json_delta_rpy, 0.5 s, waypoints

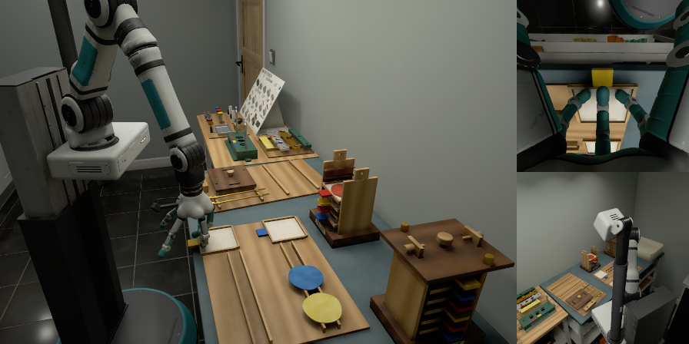R 412 -213 30, 2 1 -100, 60 80 2, 93, tips 0 -124 123, 111 -36 130, 17 23 146, 6 -8 129, -27 -9 147. Base. Camera 619 -1053 647, -4 90 -44, 100 4 -1

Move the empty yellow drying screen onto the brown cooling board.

{"arm": {"position": {"x": -17.0, "y": -4.8, "z": 11.3}, "rotation": {"roll": 2.0, "pitch": -6.8, "yaw": -0.2}, "thumb": {"thumb_x": 0.0, "thumb_y": 0.1, "thumb_z": 0.3}, "index": {"index_x": 0.1, "index_y": -0.1, "index_z": -0.1}, "middle": {"middle_x": 0.0, "middle_y": -0.1, "middle_z": 0.0}, "ring": {"ring_x": 0.4, "ring_y": -0.3, "ring_z": 0.0}, "little": {"little_x": 0.1, "little_y": 0.0, "little_z": 0.0}}, "base": {"forward": 0.0, "left": -0.1, "turn_left": 0.0}}
